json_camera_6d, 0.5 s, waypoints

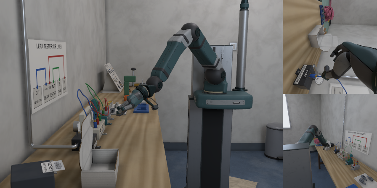R -101 88 1206, -78 63 -1, -6 -10 -99, 24, tips 17 20 109, 16 75 110, 6 44 74. Base. Camera 414, 0 -99 -15
{"arm": {"position": [-0.101, 0.088, 1.206], "rotation": [0.624, 0.773, -0.113, -0.061, -0.096, -0.993], "gripper": 0.024, "thumb": [0.017, 0.020, 0.109], "index": [0.016, 0.075, 0.110], "middle": [0.006, 0.044, 0.074]}, "base": [0.000, 0.000, 0.000]}

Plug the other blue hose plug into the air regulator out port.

{"arm": {"position": [-0.017, 0.043, 1.196], "rotation": [0.646, 0.762, -0.053, 0.030, -0.094, -0.995], "gripper": 0.041, "thumb": [0.015, 0.008, 0.118], "index": [0.015, 0.086, 0.118], "middle": [0.006, 0.044, 0.074]}, "base": [0.000, 0.000, 0.000]}
